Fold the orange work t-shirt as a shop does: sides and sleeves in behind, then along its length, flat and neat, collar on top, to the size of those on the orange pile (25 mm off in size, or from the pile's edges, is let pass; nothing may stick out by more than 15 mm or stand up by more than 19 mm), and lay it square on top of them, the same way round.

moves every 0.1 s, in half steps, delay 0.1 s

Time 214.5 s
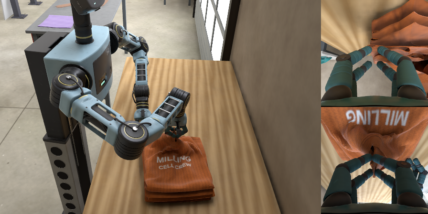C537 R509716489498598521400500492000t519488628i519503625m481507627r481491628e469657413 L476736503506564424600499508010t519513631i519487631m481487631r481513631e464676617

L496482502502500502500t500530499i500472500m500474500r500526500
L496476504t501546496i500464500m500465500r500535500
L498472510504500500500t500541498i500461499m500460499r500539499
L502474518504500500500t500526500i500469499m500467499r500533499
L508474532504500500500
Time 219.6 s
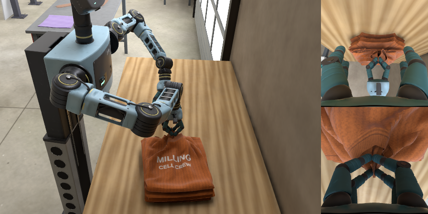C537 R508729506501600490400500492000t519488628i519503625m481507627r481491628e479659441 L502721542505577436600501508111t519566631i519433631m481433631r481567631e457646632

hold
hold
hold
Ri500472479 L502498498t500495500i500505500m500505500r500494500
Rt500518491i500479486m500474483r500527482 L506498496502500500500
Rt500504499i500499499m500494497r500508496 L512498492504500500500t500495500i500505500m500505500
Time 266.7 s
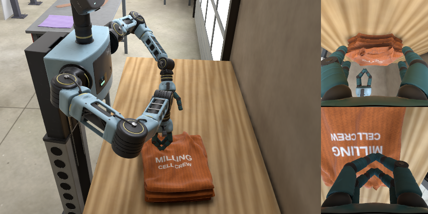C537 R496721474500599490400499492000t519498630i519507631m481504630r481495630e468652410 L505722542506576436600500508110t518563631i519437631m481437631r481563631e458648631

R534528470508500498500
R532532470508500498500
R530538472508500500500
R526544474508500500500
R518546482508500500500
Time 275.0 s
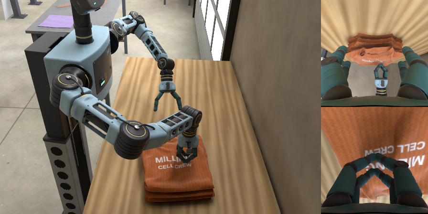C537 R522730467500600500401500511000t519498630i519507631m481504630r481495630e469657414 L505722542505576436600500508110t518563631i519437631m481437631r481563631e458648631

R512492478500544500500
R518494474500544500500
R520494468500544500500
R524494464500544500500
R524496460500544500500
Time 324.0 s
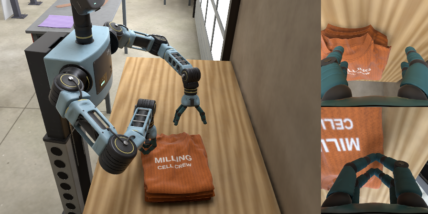C537 R479729479500600500400500492000t519498630i519507631m481504630r481495630e460663406 L529723519503594466600500508111t519569630i519431629m481431630r481569629e487665603

R493506542 L447500563476500498500
R494512538 L443500561476500498500
R494516532 L439500557474500500500
R496520520 L437500555474502500500
R498522510 L437500551476502500500
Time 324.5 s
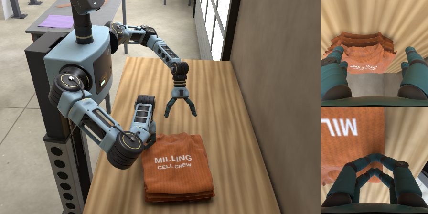C537 R479731487500600500400500492000t519498630i519507631m481504630r481495630e464667413 L518723532505587450600499509111t519569629i519431629m481431629r481569629e472660621

R498524502 L441500543480500500500
R496524500t500529479 L450500535482500500500
R498522498 L460500528486500500500
R498516498 L470500520490500500500
R498510498 L480500512494500500500
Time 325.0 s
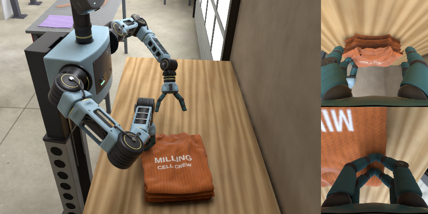C537 R478736489500600500400500492000t519498630i519507631m481504630r481495630e464669415 L507723541505578438600500508111t519569629i519431629m481431629r481569629e460651630

R498504498
hold
hold
L498498498
hold
R498502498
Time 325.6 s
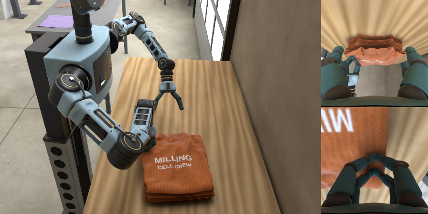C537 R479737489500600500400500492000t519498630i519507631m481504630r481495630e464669415 L505723542505577436600500508111t519569629i519431629m481431629r481569629e458648631

R498504498
R498506498
hold
hold
R498506498
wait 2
R498506498
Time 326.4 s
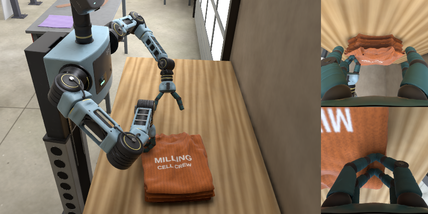C537 R479738489500600500400500492000t519498630i519507631m481504630r481495630e464669415 L505723542505577436600500508111t519569629i519431629m481431629r481569629e458648631

hold
hold
R498508498
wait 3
R498496498
R498482498
R498468498
R498456498
R504452496
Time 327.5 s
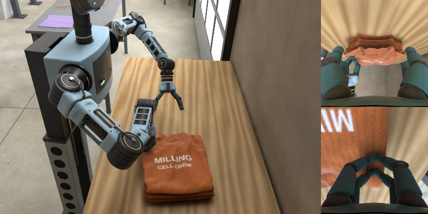C537 R479736489500600500400500492000t519498630i519507631m481504630r481495630e464669414 L505723542505577436600500508111t519569629i519431629m481431629r481569629e458648631

R512456494
R526460488
R540466484
R552472479t500527480
R560478477
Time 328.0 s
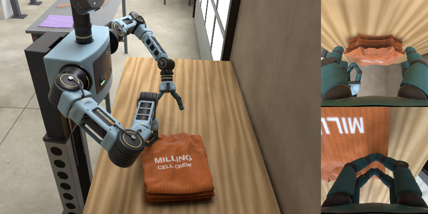C537 R482727487500600500400500492000t519498630i519507631m481504630r481495630e465665413 L505723542505577436600500508111t519569629i519431629m481431629r481569629e458648631

R558486477
R548492481
R530496486
hold
R504498496
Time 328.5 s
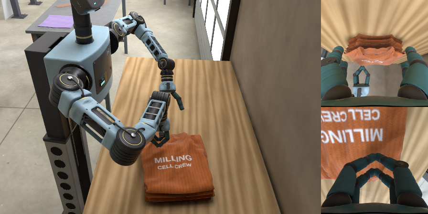C537 R493724483500600500400499492000t519498630i519507631m481504630r481495630e466662412 L505723542505577436600500508111t519569629i519431629m481431629r481569629e458648631

hold
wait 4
R496500496
hold
hold
hold
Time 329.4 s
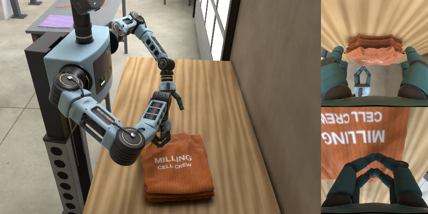C537 R494724483500600500400500492000t519498630i519507631m481504630r481495630e466662412 L505723542505577436600500508111t519569629i519431629m481431629r481569629e458648631

hold
R508498498
R518498496
R536498494
R548500493
R560500489
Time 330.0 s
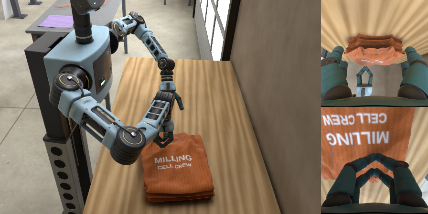C537 R498724482500600500400500492000t519498630i519507631m481504630r481495630e467661412 L505723542505577436600500508111t519569629i519431629m481431629r481569629e458648631

R568500487
R574498485
R574498485
R574498485
R572500485
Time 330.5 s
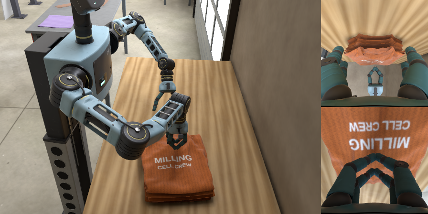C537 R513724480499600500400499492000t519498630i519507631m481504630r481495630e470660416 L505723542505577436600500508111t519569629i519431629m481431629r481569629e458648631

R572500485
R572500483
R572504481
R570508481
R566514479
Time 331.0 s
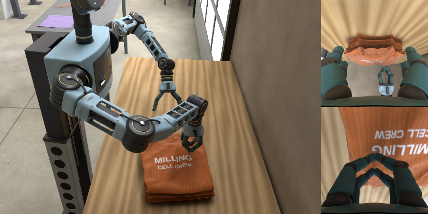C537 R529725476499600500400499492000t519498630i519507631m481504630r481495630e474659423 L505723542505577436600500508111t519569629i519431629m481431629r481569629e458648631

R560516481
R548514483
R534510486
R518506490
hold
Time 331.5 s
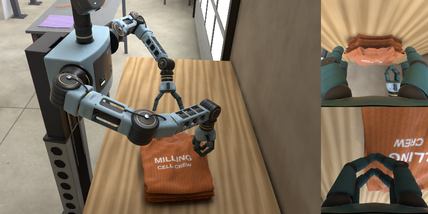C537 R540728473499600500400499492000t519498630i519507631m481504630r481495630e477659431 L505723542505577436600500508111t519569629i519431629m481431629r481569629e458648631

hold
hold
R498506500
R498514500
R498524500
R498530498
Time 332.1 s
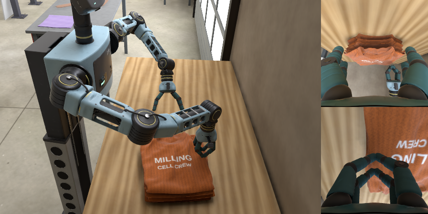C537 R540729473500600500400500492000t519498630i519507631m481504630r481495630e477659432 L505723542505577436600500508111t519569629i519431629m481431629r481569629e458648631

R496532498
R496532498
R496530500t500529479
R498526498
hold
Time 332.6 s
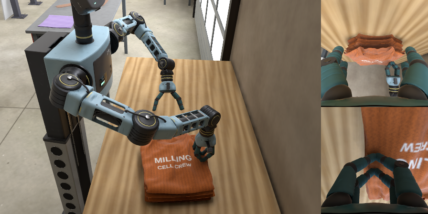C537 R540735473500600500400500492000t519498630i519507631m481504630r481495630e477662434 L505723542505577436600500508111t519569629i519431629m481431629r481569629e458648631

hold
R496502498
hold
hold
hold
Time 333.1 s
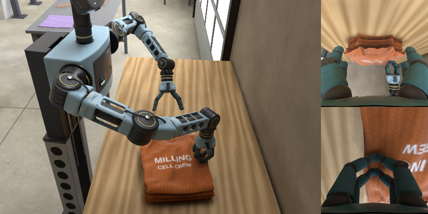C537 R540737473500600500400500492000t519498630i519507631m481504630r481495630e477663435 L505723542505577436600500508111t519569629i519431629m481431629r481569629e458648631

R498502498
R498504498
R498506498
hold
R496506498
hold
R498506498
R498506498
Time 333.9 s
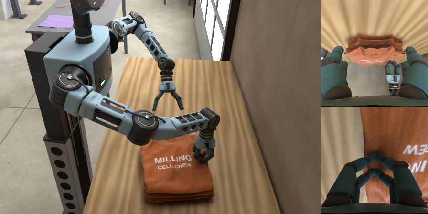C537 R540738473500600500400500492000t519498630i519507631m481504630r481495630e476663435 L505723542505577436600500508111t519569629i519431629m481431629r481569629e458648631

hold
R498508498
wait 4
R496500498
R496492498
R498482498
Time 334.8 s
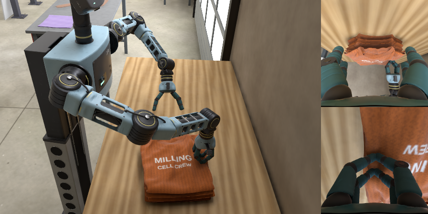C537 R540738473500600500400500492000t519498630i519507631m481504630r481495630e477663435 L505723542505577436600500508111t519569629i519431629m481431629r481569629e458648631

R498472500
R498466498
R496466496
R498472488
R498480476
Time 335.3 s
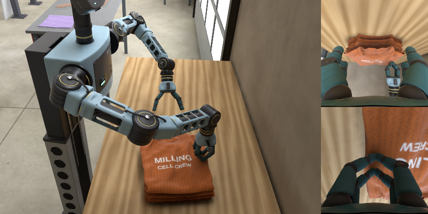C537 R541733473500600500400500492000t519498630i519507631m481504630r481495630e477661433 L505723542505577436600500508111t519569629i519431629m481431629r481569629e458648631

R500484462
R501488450
R501490446t500527480
R501494446
R501502446
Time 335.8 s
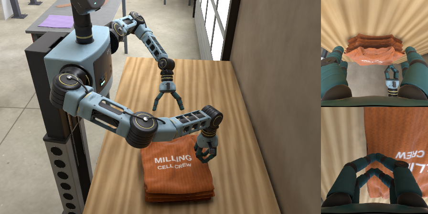C537 R541730466500600500400500492000t519498630i519507631m481504630r481495630e476659428 L505723542505577436600500508111t519569629i519431629m481431629r481569629e458648631

R501508450
R501516456
R500522468
R498528480
R498530490
